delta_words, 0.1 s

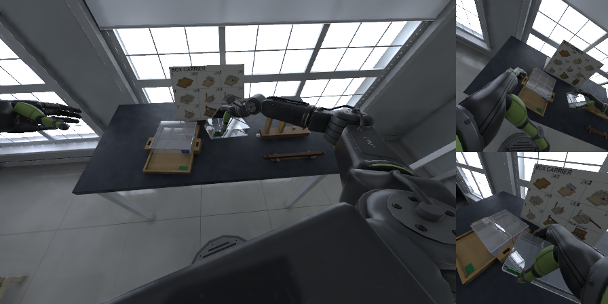R -48 507 530, -52 82 -23, -41 0 91, 92, tips 16 -9 124, 20 99 125, 4 98 126, -13 98 122, -28 104 102. L -398 277 309, 77 59 26, 54 -37 -75, 96, tips 15 35 107, 21 -129 108, 4 -129 109, -13 -130 105, -30 -123 86. Base. Camera 660, 0 81 59, 100 0 0

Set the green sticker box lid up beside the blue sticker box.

R left 14 up 41 near 12 tipnear 5 cw 3 tipleft 6 close 15t498533503i500481502m500488500r500492501l500499500 L right 19 up 8 away 5 tipaway 1 ccw 1 tipright 5t500500500i500500500m500500500r500499501l500499498 B500500500
